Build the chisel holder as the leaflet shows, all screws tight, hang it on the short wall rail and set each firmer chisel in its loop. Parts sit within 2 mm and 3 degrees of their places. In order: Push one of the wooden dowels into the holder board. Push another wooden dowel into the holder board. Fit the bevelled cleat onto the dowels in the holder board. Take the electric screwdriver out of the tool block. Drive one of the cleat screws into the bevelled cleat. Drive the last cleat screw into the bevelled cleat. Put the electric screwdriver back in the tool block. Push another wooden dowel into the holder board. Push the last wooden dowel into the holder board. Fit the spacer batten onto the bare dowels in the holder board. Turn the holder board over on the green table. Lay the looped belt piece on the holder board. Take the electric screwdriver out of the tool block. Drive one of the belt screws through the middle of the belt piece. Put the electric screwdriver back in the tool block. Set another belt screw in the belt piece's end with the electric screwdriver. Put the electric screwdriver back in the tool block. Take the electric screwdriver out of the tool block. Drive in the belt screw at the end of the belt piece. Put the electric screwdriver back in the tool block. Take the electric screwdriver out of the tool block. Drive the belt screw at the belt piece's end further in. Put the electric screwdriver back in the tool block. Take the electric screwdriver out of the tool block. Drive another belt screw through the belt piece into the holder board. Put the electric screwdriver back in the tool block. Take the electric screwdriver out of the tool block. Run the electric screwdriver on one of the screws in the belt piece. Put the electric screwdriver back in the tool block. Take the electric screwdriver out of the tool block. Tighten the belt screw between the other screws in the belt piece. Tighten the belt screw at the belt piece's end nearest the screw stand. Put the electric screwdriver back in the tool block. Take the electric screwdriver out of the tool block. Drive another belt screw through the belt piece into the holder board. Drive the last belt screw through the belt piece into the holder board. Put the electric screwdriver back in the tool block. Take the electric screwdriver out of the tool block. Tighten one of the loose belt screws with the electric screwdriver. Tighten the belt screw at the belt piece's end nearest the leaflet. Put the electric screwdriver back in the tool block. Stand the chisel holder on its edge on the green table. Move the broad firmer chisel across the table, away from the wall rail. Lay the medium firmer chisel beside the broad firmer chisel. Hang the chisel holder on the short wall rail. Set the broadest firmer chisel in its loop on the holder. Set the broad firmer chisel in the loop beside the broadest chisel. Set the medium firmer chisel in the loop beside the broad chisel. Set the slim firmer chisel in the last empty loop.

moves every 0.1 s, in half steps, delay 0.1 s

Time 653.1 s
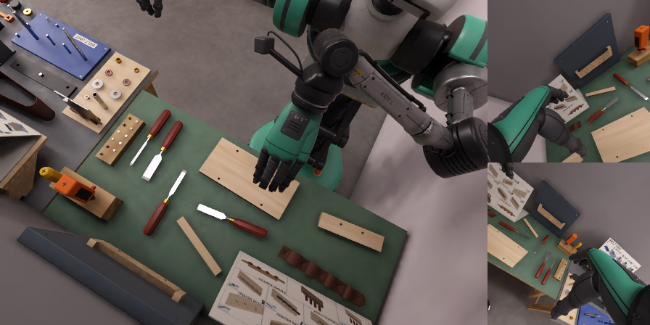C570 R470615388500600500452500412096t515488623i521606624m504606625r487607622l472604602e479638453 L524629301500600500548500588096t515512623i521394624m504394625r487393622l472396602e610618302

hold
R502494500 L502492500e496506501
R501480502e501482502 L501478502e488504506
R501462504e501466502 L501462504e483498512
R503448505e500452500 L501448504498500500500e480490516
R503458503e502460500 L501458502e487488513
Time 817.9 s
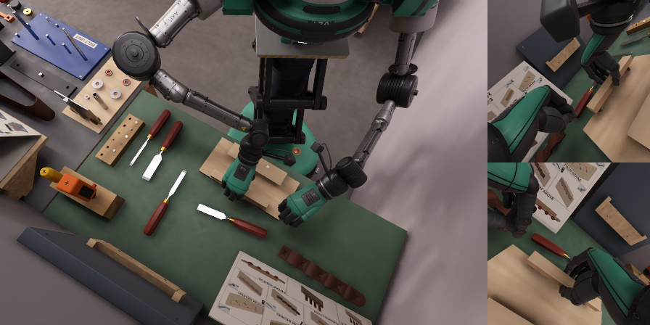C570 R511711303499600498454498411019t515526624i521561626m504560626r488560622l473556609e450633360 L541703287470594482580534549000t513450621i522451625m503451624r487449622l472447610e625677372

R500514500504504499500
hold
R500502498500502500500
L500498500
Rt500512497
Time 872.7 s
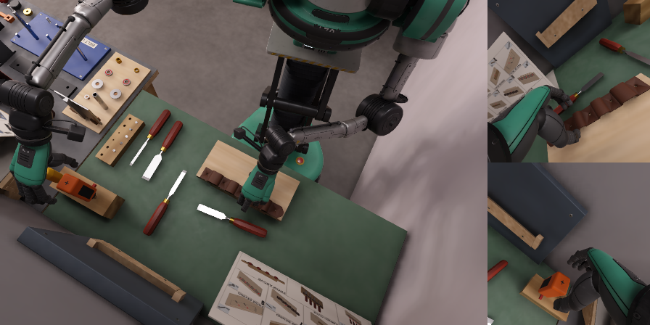C570 R405664295500600500462500408077t516500625i521593626m504592625r488593622l472593608e441619398 L517705299500600500546500589050t515486624i523421625m507421625r490460566l479461559e607676351

Rt500504500i500499500m500499500
Rt500511500i500496500m500497500
Rt499499500i500501500m500501500
R502504500i500501500
R502532499m500502500
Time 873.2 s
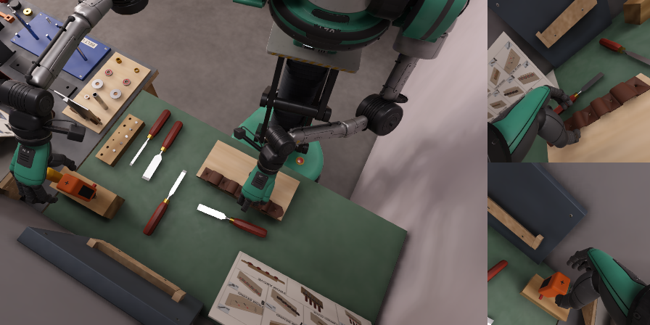C570 R405664295500600500462500408069t515506625i521591626m504590625r488592622l472593608e441619398 L517705299500600500546500589050t515486624i523421625m507421625r490460566l479461559e607676351

R502562499502500500500
R500572498
R500564500
R500558500
R502554500
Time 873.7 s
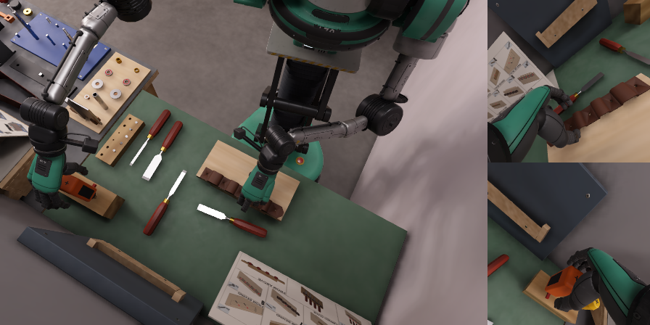C570 R405678295500600501462501408074t515502625i521591626m504591625r488592622l472593608e442623397 L517705299500600500546500589050t515486624i523421625m507421625r490460566l479461559e607676351

R501546502
R500534502
R500518500
hold
hold
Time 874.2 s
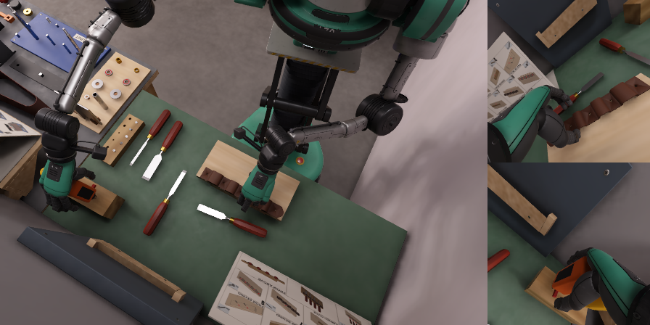C570 R405687295500600500462500408074t515502625i521591626m504591625r488592622l472593608e443627396 L517705299500600500546500589050t515486624i523421625m507421625r490460566l479461559e607676351

Rm500498500r500498500l501493502
Rt500502500i500498500m500495500r500495500l500490502
Rm500495500l500492501
Rt500502500i500498500m500495500r500495500l500496500
Rt500502500i500498500m500495500r500495500l500496500
Rt500502500i500497500m500495500r500495500l500496500
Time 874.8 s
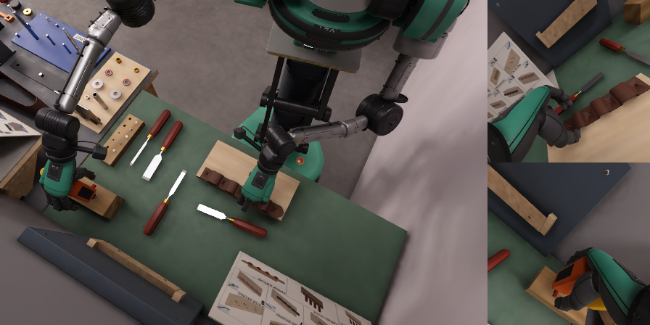C570 R405687295500600500462500408069t515504625i521590626m504586625r488587622l472583609e443627396 L517705299500600500546500589050t515486624i523421625m507421625r490460566l479461559e607676351

Rt500503500m500495500r500495500l500496500
Ri500498500m500495500r500495500l500496500
Rt500503500i500497500m500495500r500495500l500496500
Rt500503500m500495500r500495500l500496500
Rt500503500i500497500m500495500r500495500l500496500
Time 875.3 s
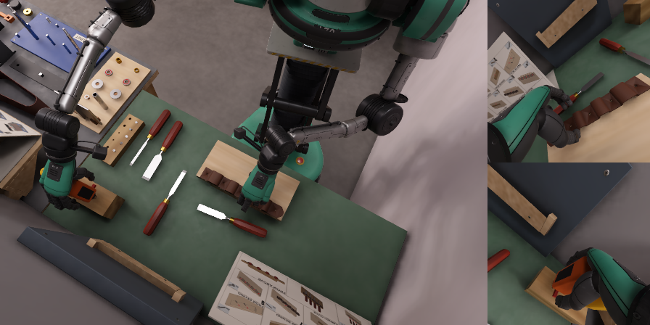C570 R405687295500600500462500408060t515507625i521586626m504578625r488579622l472576609e443627396 L517705299500600500546500589050t515486624i523421625m507421625r490460566l479461559e607676351

Rt500503500i500497500m500495500r500495500l500496500
Rt500504500i500497500m500499500r500495500l500495500
Rt500499500i500496500r500495500l500495500
Ri500496500r500498500l500495500
Ri500495500r500500499l500494500
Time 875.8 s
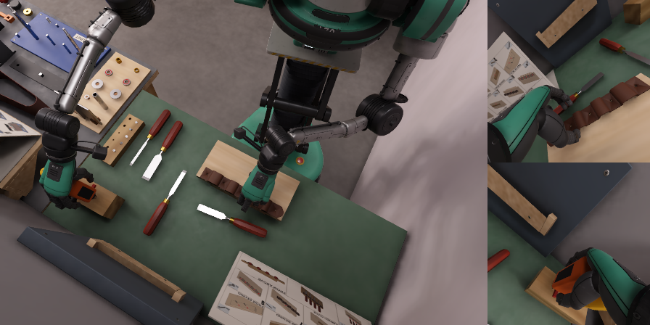C570 R405687295500600500462500408052t515511625i521581626m504575626r488572622l472569609e443627396 L517705299500600500546500589050t515486624i523421625m507421625r490460566l479461559e607676351

Ri500494500l501494500
Ri500494500l501494500
Ri500493500l500494500
Rt501508499i500496499m500497499l500508500
Rt502526496i500488497m500493498r500498500
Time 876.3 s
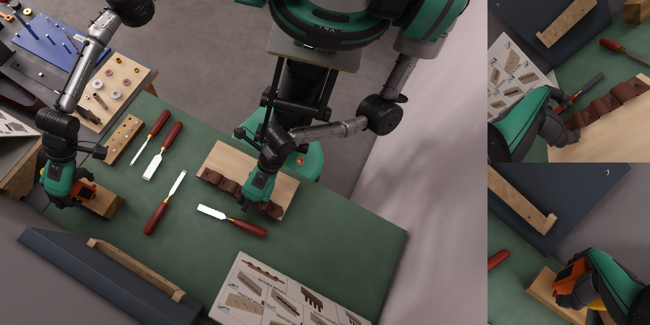C570 R405687295500600500462500408050t515509625i521574626m504575626r488572621l472560610e443627396 L517705299500600500546500589050t515486624i523421625m507421625r490460566l479461559e607676351

Rt503539490i500480494m500489497r500496499
Rt503535489i499475492m500486496r500495499
Rt503536487i499472491m500483495r500495499
Rt503537487i499470490m501481494l500495500
Rr501495499
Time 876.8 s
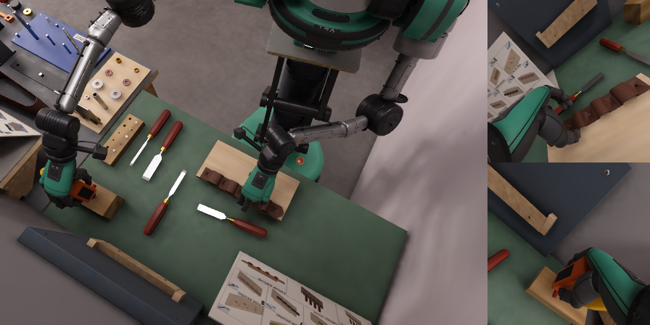C570 R405687295500600500462500407036t516521624i520572625m504572625r487570621l472570610e443627396 L517705299500600500546500589050t515486624i523421625m507421625r490460566l479461559e607676351

R500498502
R500476502
R502450500
R502428499
R502422500t501538486m500483494
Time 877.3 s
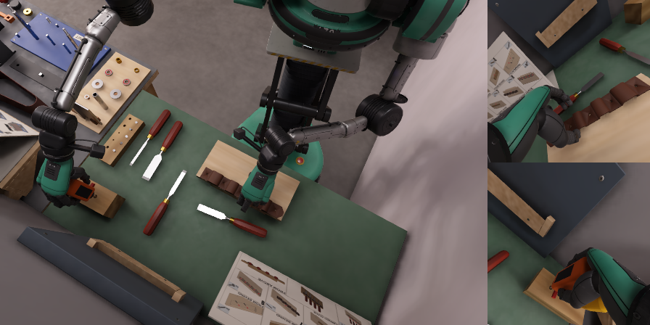C570 R405683295500600500462500408036t516520624i520571626m504571625r487569621l472565610e442626397 L517705299500600500546500589050t515486624i523421625m507421625r490460566l479461559e607676351

R501422502
R501428502
R500452500
hold
hold
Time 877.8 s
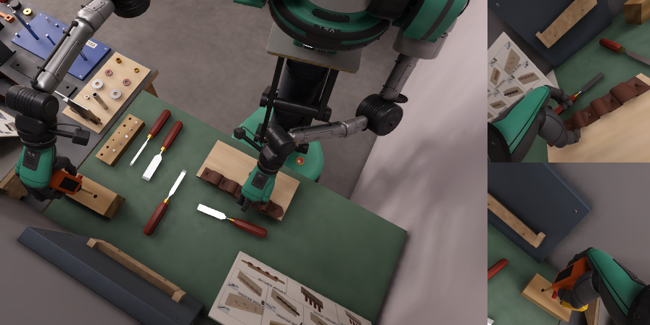C570 R405666295500600500462500408035t516520624i519571626m504571626r487569621l472565610e442621397 L517705299500600500546500589050t515486624i523421625m507421625r490460566l479461559e607676351

hold
hold
Lt513495501i501491500m500497501r500500501
Lt540473495i502472496m500484502r500501513l500501503
Lt552451479i503449482m499451495r496478546l497495527
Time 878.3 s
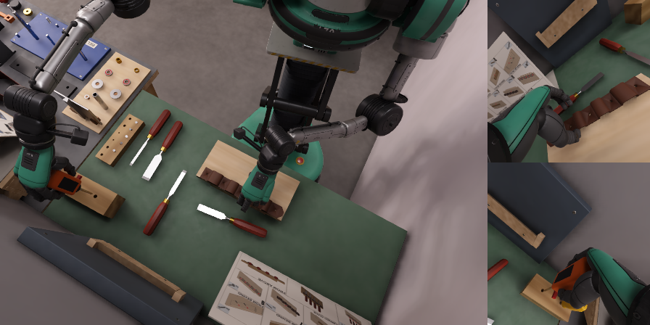C570 R405666295500600501462501408035t516520624i519571626m504571626r487569621l472565610e442621397 L517705299500600500546500589051t518485624i524419626m507420625r490460566l479461559e607676351

Rt500538486r500496499 Lt538435462i502453477m498444486r493427548l488463544
Lt501434455i500473483m498450476r492398513l478426525
Lt484456468i500489491r497426488l484426497
Lt487483488i500493493l495461487
Lt496500502i497504504m499503503r501497497l499491493
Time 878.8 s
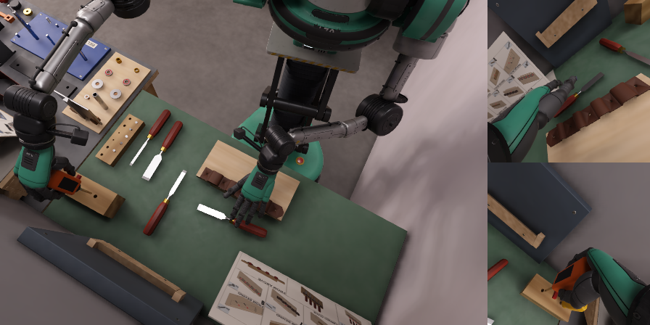C570 R405666295500600501462501408036t515520624i519570626m503571626r487569621l472565610e442621397 L517705299500600500546500589029t564401576i526363603m505351606r482365607l459392598e607676351

Lt499514511i491533522m499541521r501520512l500506504
Lt490527514i490567528m500589508r503565514l506534513
Lt478539508i495578515m502594469r506591480l515569496
Lt467544495m502559450r506569453l517567466
Li501524497r504529452l507538457
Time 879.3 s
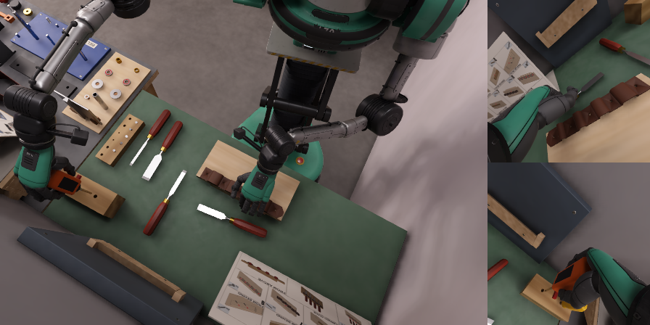C570 R405666295500600501462501408036t515520624i519570626m503571626r487569621l472565610e442621397 L517705299500600500546500589000t547424589i516423629m504438611r487431614l471424603e607676351

Lt487514494i500505499l505508476
Lt495504498i500503499m500500496r500500493l503500494
R503496505500498502500 L502500500500502500500t497502499i501505498r500500498l501499497
R511500533500486502500 L509498504497512505500
R520502566500470500500 L519494508493524511500i500503499
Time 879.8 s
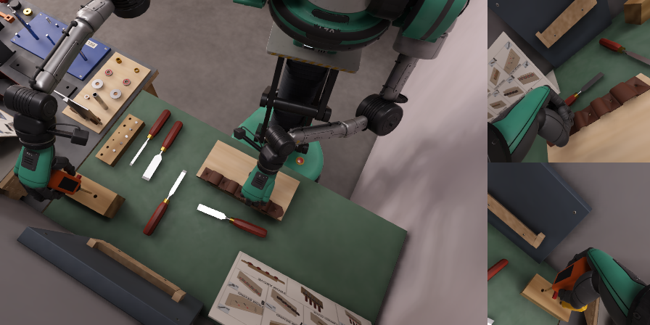C570 R405666295500600501462500407036t515520624i519570626m503571626r487569621l472565610e442621397 L517705299500600500547500588000t522454581i517450625m506456575r490460567l478462562e607676351

R523502585500462500500 L526492512491530514500t500501500i500503499l500500499e569508502
R526502590500458500500 L528492513491532514500
R525506588500458498500 L526494510491532514500i500501500
R523506585500458498500 L525492508493532515500i500501500
R523508585500460498500 L525494508493532515500i500499501
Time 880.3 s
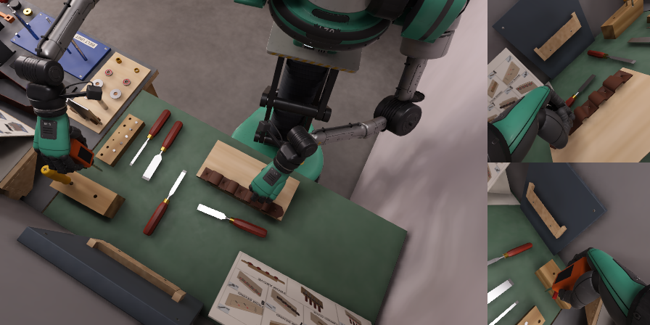C570 R411668315499600500493500400036t514520624i519570625m503571626r487569621l472565610e438620418 L523704302488599494567513573000t521456581i517454624m506456574r490460566l478461560e623677351

R523508587500460498500 L527494508493532515500
R525506588500458498500 L527494508492532517500
R525504588500458498500 L527492508492532517500
R525504588500458498500e512486556 L527494508493532515500
R525506588502458499500t500538486r501495499 L525494508493532515500
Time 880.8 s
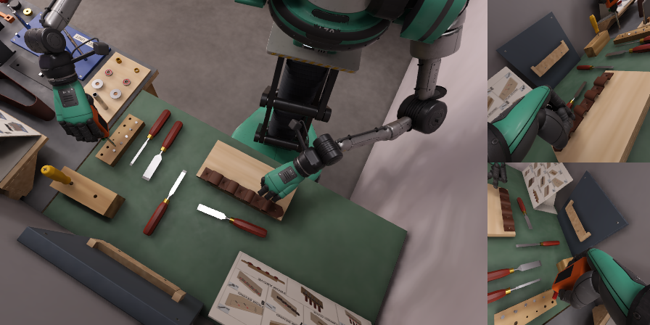C570 R417670337499600499529500404036t514520624i519570625m503571626r487569621l472565610e440614436 L528702304473596492582527550000t521456581i518454624m506456574r490460566l478461560e639674351

R525508588502458499500 L525494508493532515500
R525510586502460499500 L525494508493534515500
R522518573500466498500 L525494508493534515500
R518528555500474498500 L525494508493532515500
R511524533 L525496506493532515500
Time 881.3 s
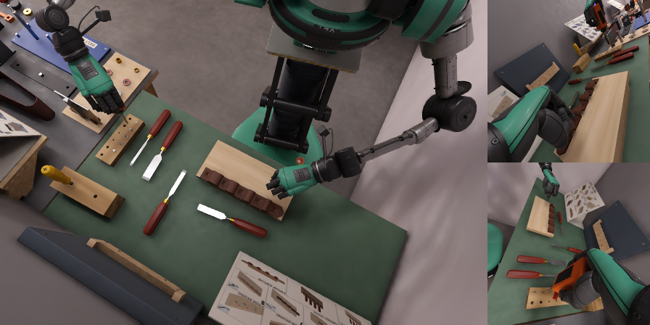C570 R423673358499600499560500420036t513520624i519570625m504571626r487569621l472565610e444611448 L534700306459591495589541522000t521456581i518454624m506456574r490460566l478461560e651665348

L523496505493530513500
R500500500500498500500 L515496506494520509500
hold
hold
R500496502
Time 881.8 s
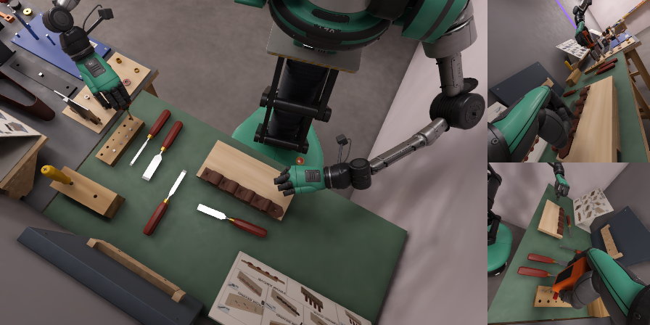C570 R424677362500600500566500425036t513520624i519570625m504571626r487569621l472565610e445611449 L539699307450587498587550501000t521456581i518454624m506456574r490460566l478461560e655664349

hold
hold
hold
hold
R502502482513502499500
R502508466523502497500t503539486i501473491
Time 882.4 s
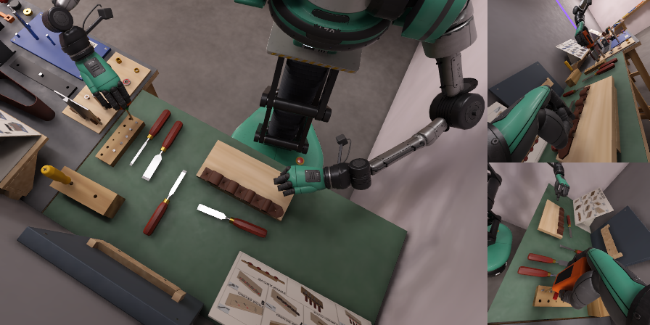C570 R424677363500600500565500424036t513520624i519570625m504570626r487569621l472565610e445611449 L538699307450587499587550501000t521456581i518454624m506456574r490460566l478461560e654664349

R502512455530500497500 L500500498
R502512455529502499500
R502512455527502498500
R503510462525502498500
R502504476516500500500
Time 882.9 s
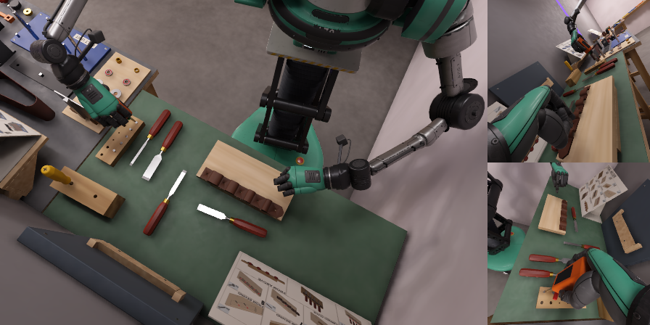C570 R424681352504597525565517426036t513519624i522569626m504571626r487569621l472565610e439616432 L538699307450587499587550501000t521456581i518454624m506456574r490460566l478461560e654664349

hold
hold
hold
hold
hold
